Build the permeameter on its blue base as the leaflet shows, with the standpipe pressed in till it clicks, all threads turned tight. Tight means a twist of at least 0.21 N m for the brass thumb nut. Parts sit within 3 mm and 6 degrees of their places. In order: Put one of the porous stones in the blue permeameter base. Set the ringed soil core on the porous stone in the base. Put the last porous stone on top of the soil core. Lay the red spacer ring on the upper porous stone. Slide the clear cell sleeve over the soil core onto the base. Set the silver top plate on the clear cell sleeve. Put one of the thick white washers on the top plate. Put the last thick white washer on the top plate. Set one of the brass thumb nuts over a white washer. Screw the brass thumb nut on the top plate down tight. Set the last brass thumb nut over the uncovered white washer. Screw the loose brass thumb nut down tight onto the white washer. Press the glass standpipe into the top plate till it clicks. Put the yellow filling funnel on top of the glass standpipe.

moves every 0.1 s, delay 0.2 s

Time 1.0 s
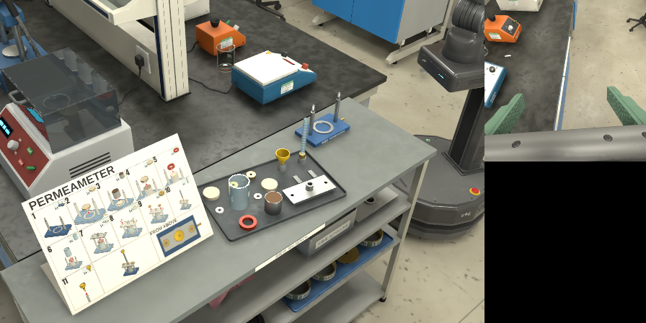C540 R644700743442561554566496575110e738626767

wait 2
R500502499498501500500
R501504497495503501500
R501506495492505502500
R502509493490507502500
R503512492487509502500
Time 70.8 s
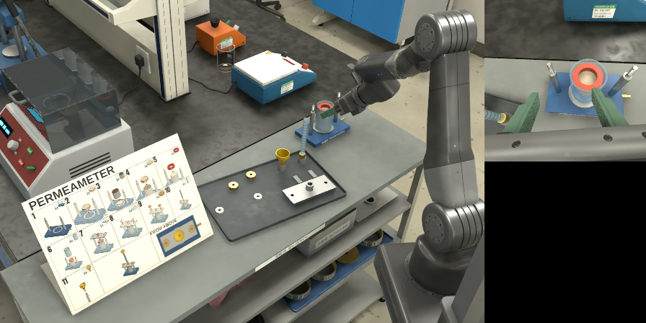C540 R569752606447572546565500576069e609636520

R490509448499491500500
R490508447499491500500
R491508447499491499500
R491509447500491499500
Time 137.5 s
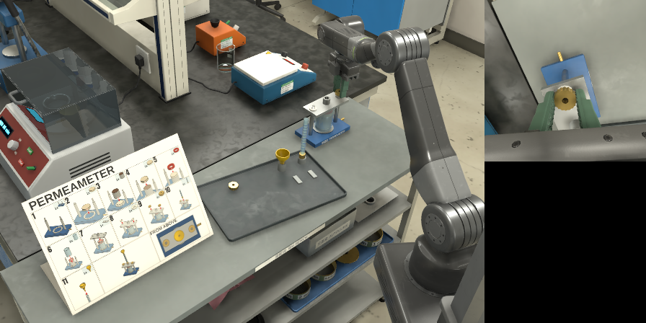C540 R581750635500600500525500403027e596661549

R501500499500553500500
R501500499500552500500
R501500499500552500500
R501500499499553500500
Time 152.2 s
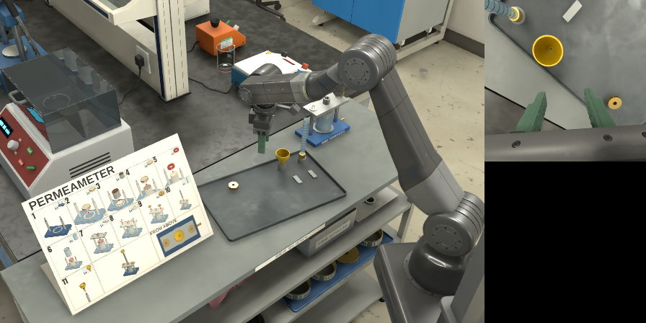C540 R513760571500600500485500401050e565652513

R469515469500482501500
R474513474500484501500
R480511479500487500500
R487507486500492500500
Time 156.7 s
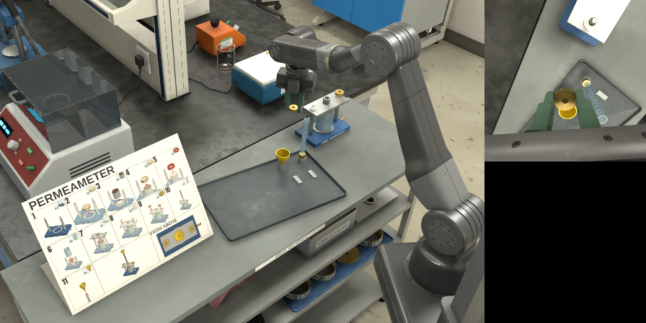C540 R543740601500600500597500475027e583647525

R529504527501482500500
R525505523501485500500
R520505517500489500500
R513504511500493500500
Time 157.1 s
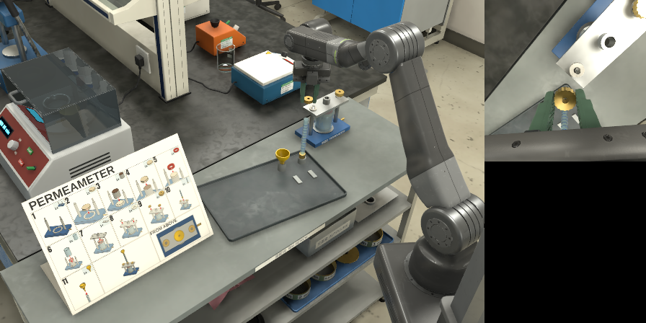C540 R554742613500600500600500501027e587650532

hold
hold
R501499498
hold
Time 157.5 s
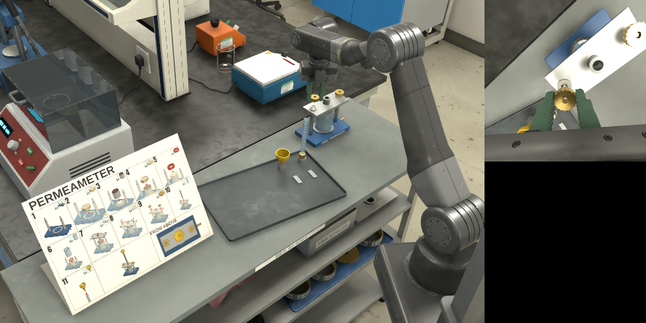C540 R558743616500600500600500507027e588652534

R501502499
R501507499
R501511499
R501510500
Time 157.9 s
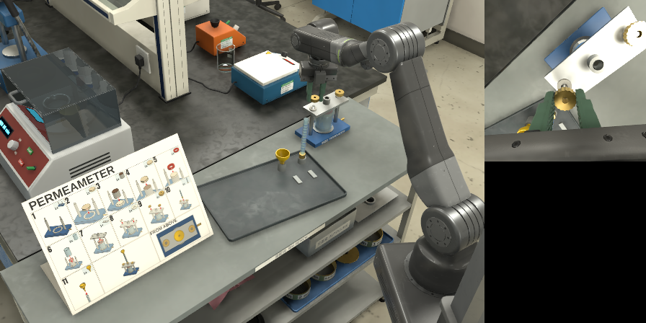C540 R558745616500600500600500507027e588652535

R501507499
R501506499
R501504499
hold
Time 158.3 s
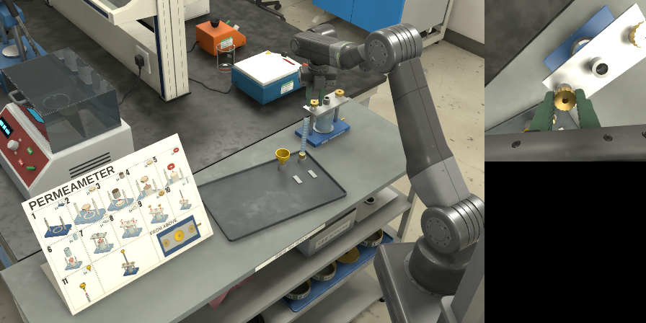C540 R558749616500600500600500507027e587653536

hold
R501500498500521500500
R501500498500542500500
R501500499500551500500
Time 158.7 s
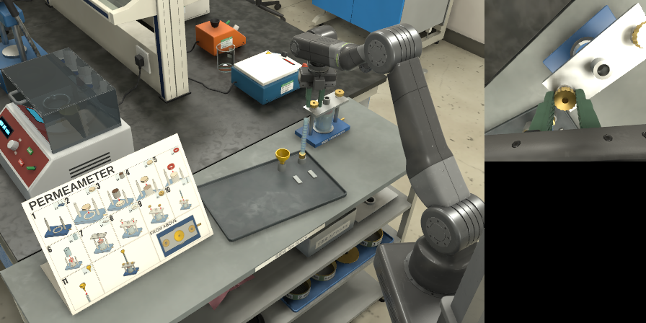C540 R558749616500600500600500495027e587653536

R501500499500553500500
R501500499500553500500
R501500499500552500500
R501500499500552500500
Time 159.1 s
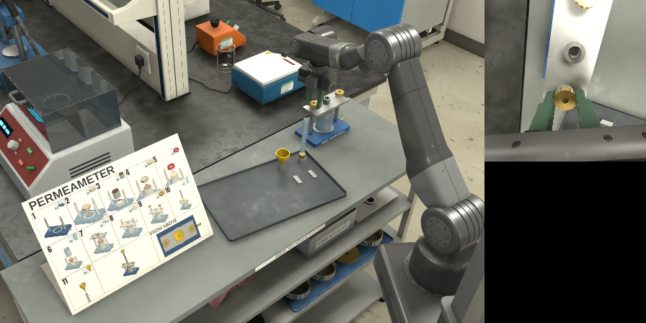C540 R558749616500600500569500427027e587653536

R501500499500553500500
R501500499500553500500
R501500499500552500500
R501500499500552500500
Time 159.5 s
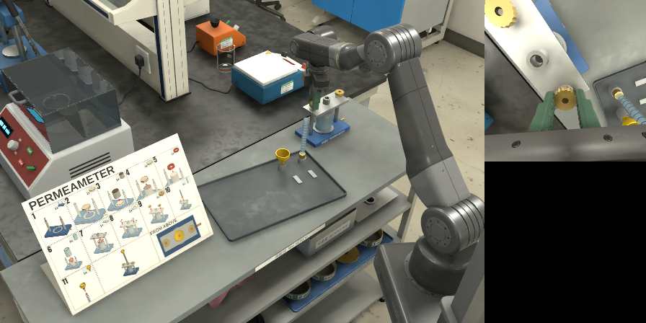C540 R558749616500600500498500400027e587653536

R501500499500552501500
R501500499500552501500
R501500499500553500500
R501500499500553500500
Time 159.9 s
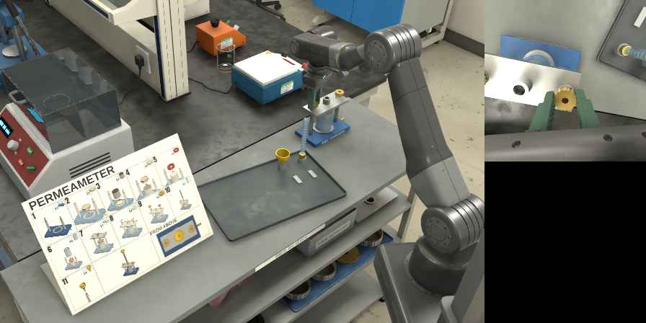C540 R558749616500600500429500429027e587653536

R501500499500552501500
R502500499500552500500
R502500499500552500500
R501500499500552501500
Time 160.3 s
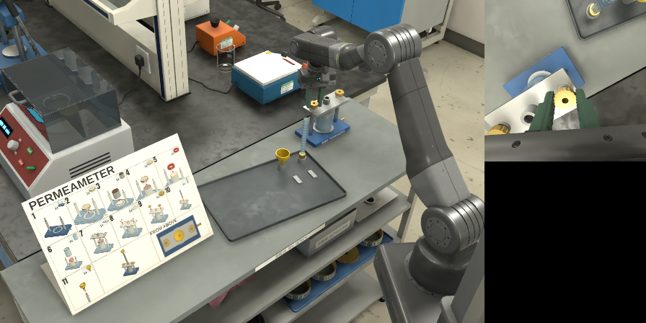C540 R558749616500600500400500499027e587654536

R501500499500552500500
R502500499500552500500
R502500499500552501500
R502500499500552500500
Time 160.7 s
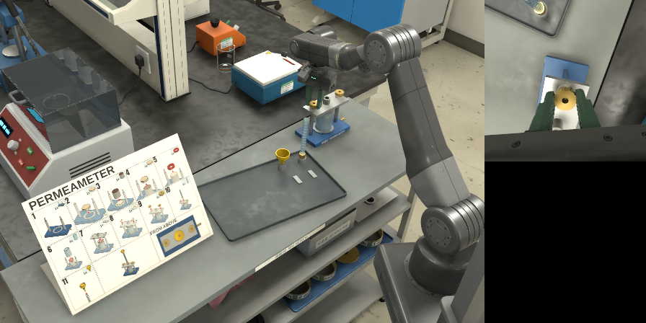C540 R558750616500600500428500569027e587654536

R502500499500552500500
R501500499500552500500
R501500499500552500500
R502500499500552500500
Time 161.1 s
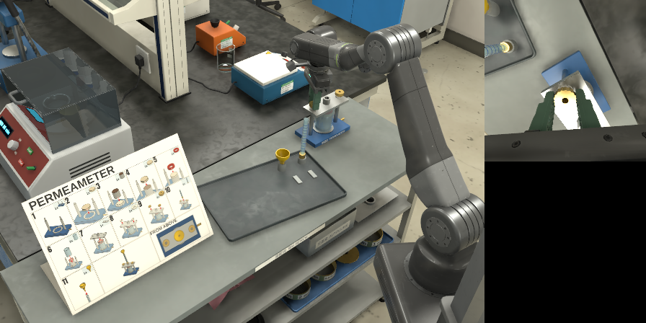C540 R558750616500600500496500600027e587654536

R502500499500549500512
R502500499500531500500
hold
R501500499500502500500
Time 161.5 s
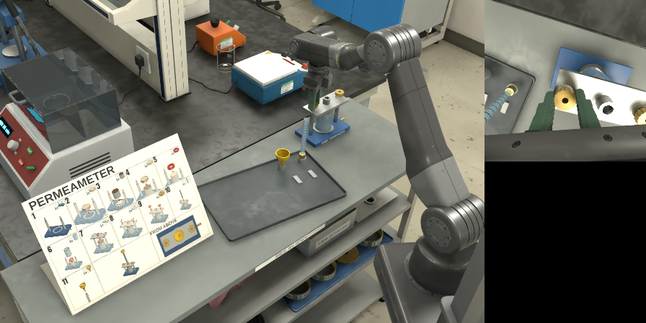C540 R558750616500600500557500582030e587654536

hold
hold
R501499499
hold
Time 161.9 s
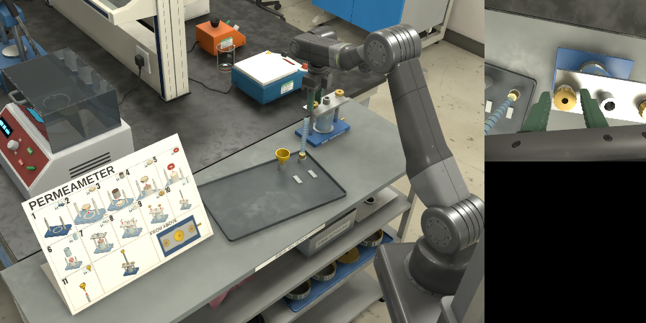C540 R558750616500600500559500581039e587654536

hold
R501499499501478500500
R501499499501456500500
R501499499500448500500
R501499499500447500500
R501499499500447500500
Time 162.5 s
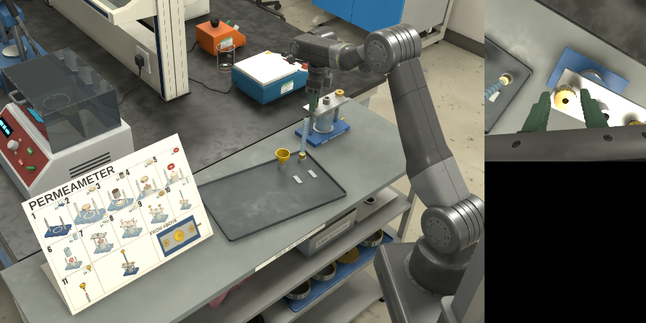C540 R558750616500600500512500599039e587654536

R501499499500447500500
R501499499500447500500
R501499499500447500500
R501499499500447500500
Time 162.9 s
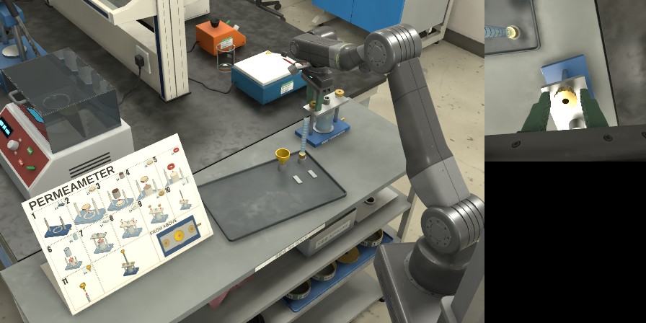C540 R558750616500600500438500578039e587653536

R501499499500447500500
R501499499500448500500
R501499499500448500500
R501499499500447500500
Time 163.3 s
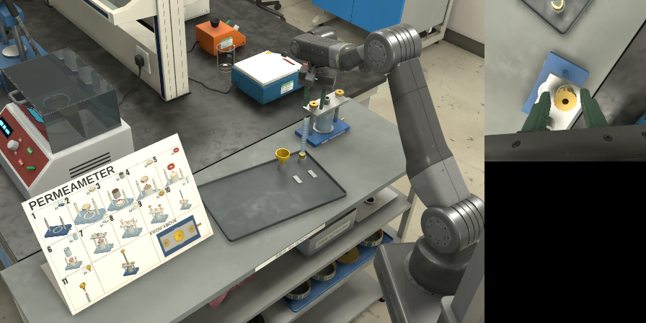C540 R558750616500600500401500512039e587653536

R501499499500447500500
R501499499500447500500
R501499499500447500500
R501499499500447500500
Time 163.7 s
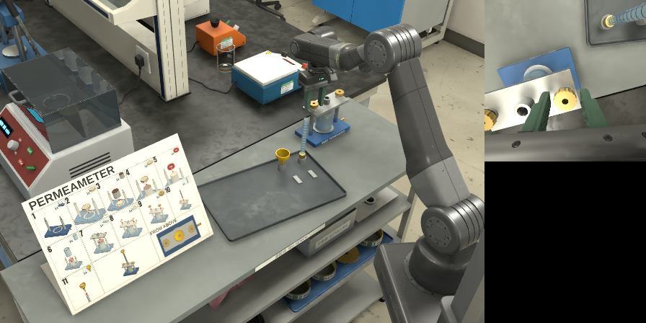C540 R558750616500600500421500438039e587654536

R501499499501447500500
R501499499501447500500
R501499499500447500500
R501499499500447500500
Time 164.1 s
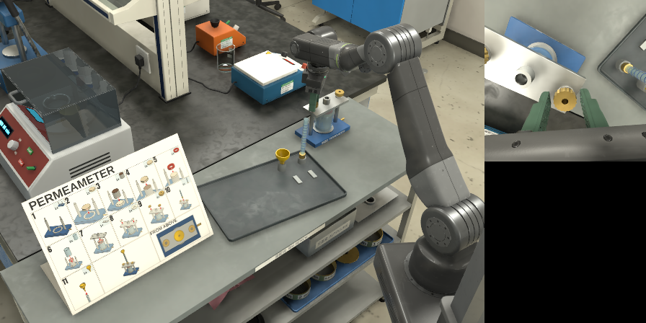C540 R558750616500600500489500401039e587653536

R501499499500448500500
R501499499500448500500
R501499499500447500500
R501499499501447500500
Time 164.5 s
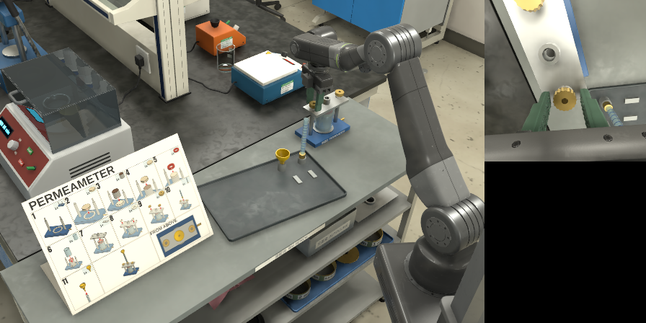C540 R558750616500600500562500421039e587654536

R501499499501447500500
R501499499500447500500
R501499499500451500500
R501499499500469500500
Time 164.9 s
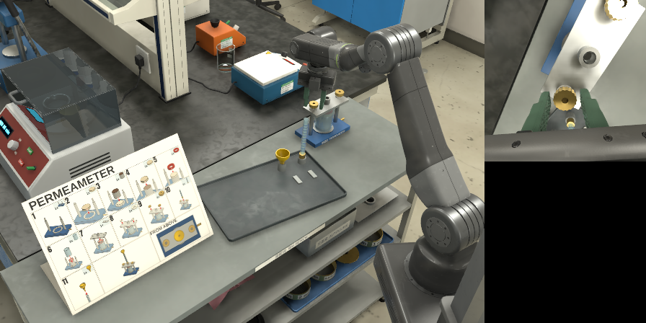C540 R558750616500600500599500488039e587654536

hold
R501499499500498500500
R501499500500500500482
hold
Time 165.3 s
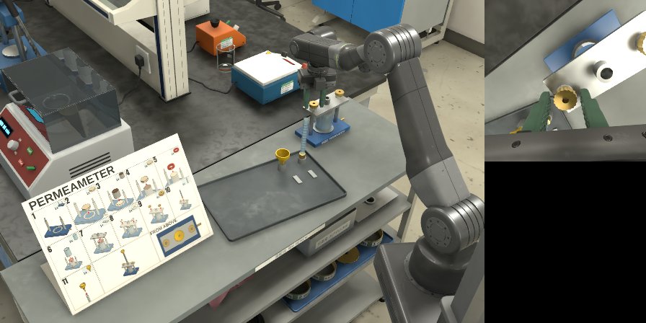C540 R558750616500600500599500516039e587654536

hold
hold
R501499499500504501500
R501499499500522501500
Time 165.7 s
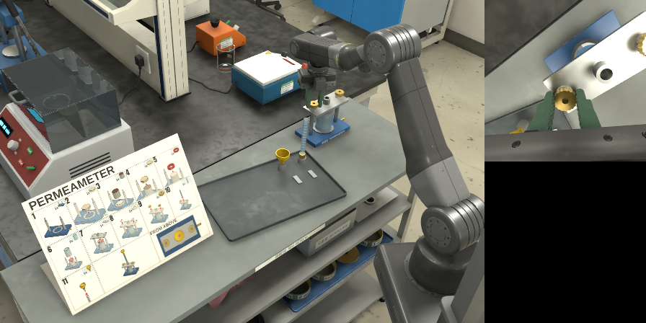C540 R558750616500600500599500516027e587654536

R501499499500541500500
R501499499500551500500
R501499499500553500500
R501499499500553500500
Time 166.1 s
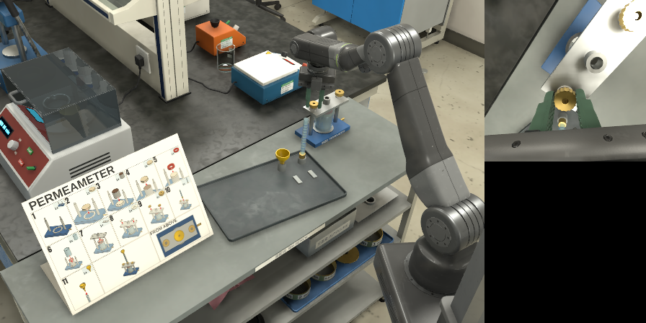C540 R558750616500600500594500466027e587654536

R501499499500553500500
R501499499500553500500
R501499499500553500500
R501499499500552500500
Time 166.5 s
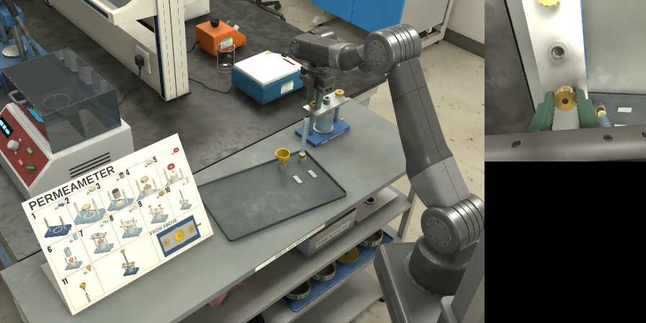C540 R558750616500600500542500409027e587654536

R501499499500552500500
R501499499500553500500
R501499499500553500500
R501499499500553500500
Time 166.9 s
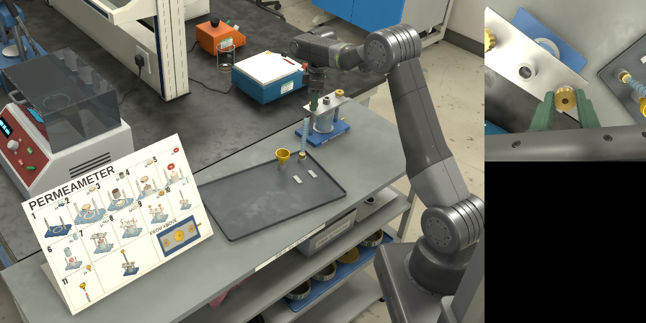C540 R558750616500600500466500406027e587654536

R501499499500553500500
R501499499500553500500
R501499499500553500500
R501499499500553500500
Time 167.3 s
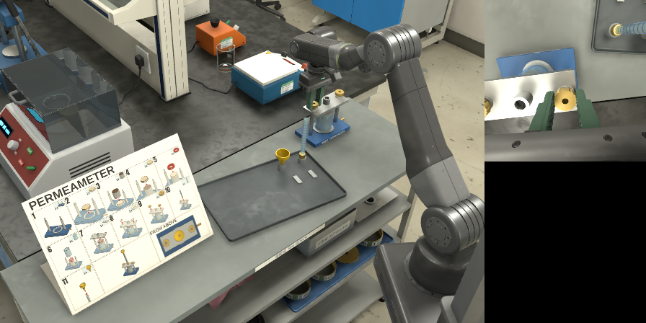C540 R558750616500600500410500457027e587654536

R501499499500553500500
R501499499500553500500
R501499499500553500500
R501499499500553500500
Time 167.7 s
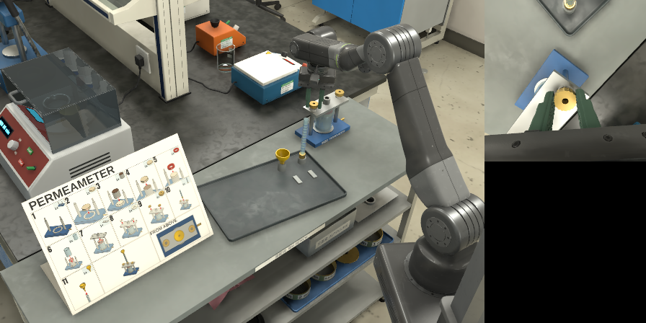C540 R558750616500600500406500534027e587654536

R501499499500553500500
R501499499500553500500
R501499499500553500500
R501499499500553500500
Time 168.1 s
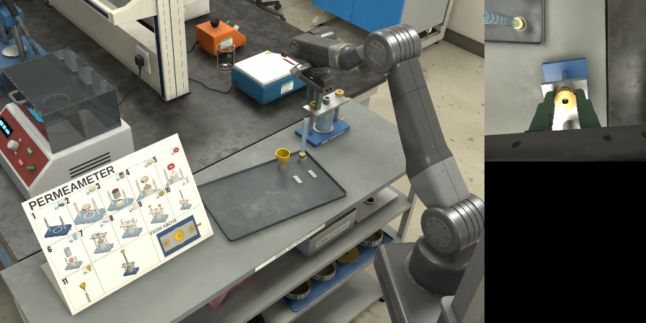C540 R558750616500600500458500591027e587654536

R501499499500553500500
R501499499500553500500
R501499499500549500512
R501499499500531500500
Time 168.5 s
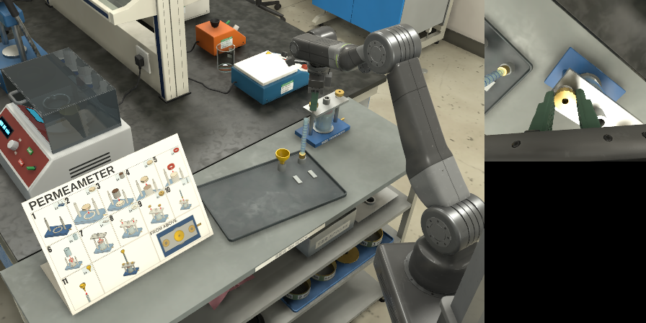C540 R558750616500600500534500594027e587654536

hold
R501499499500502500500
hold
hold
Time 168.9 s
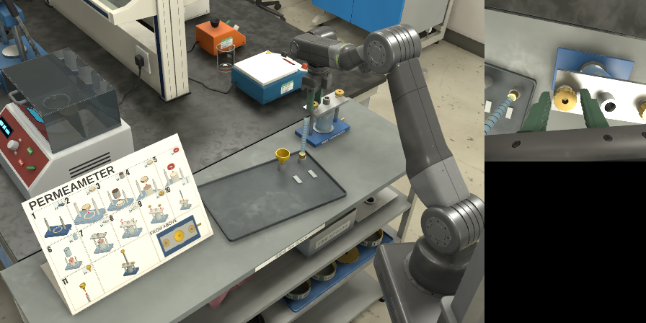C540 R558750616500600500559500581039e587654536

R501499499500478500500
R501499499500456500500
R501499499500448500500
R501499499500447501500
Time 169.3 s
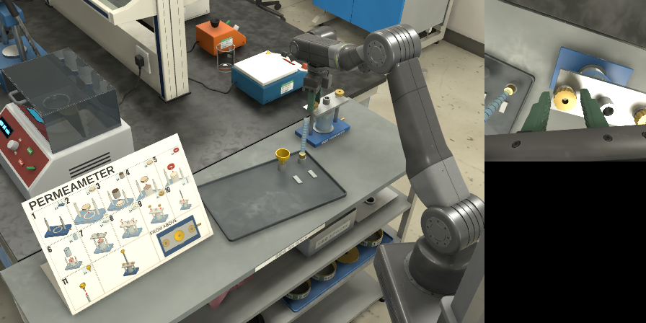C540 R558750616500600500531500595039e587654536

R501499499500447501500
R502499499501447500500
R501499499501447500500
R501499499500447500500
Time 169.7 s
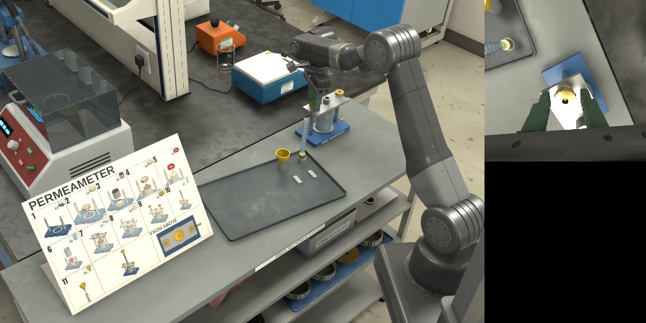C540 R558750616500600500455500589039e587654536

R501499499500447500500
R501499499500447500500
R501499499500447500500
R501499499500448500500
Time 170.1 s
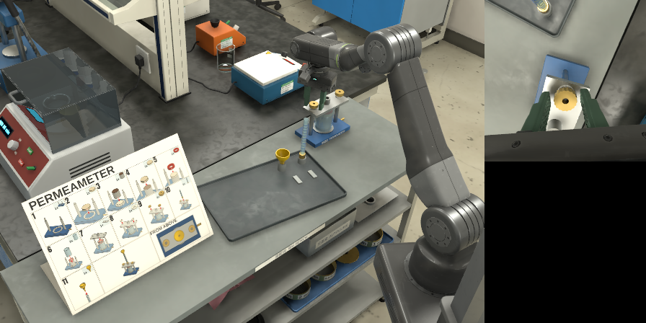C540 R558750616500600500405500531039e587654536

R501499499500448500500
R501499499500447500500
R501499499500447500500
R501499499500447500500
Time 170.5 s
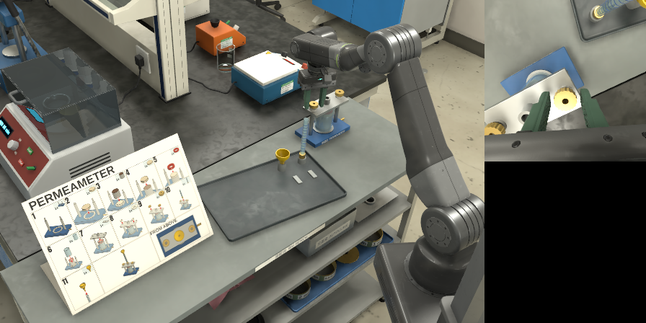C540 R558750616500600500411500455039e587654536

R501499499501447500500
R501499499501447500500
R501499499500447500500
R501499499500447500500
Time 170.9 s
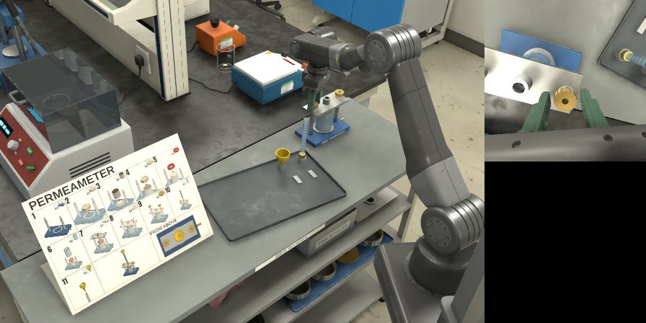C540 R558750616500600500469500405039e587653536

R501499499500447500500
R501499499500447500500
R501499499500448500500
R501499499501448500500
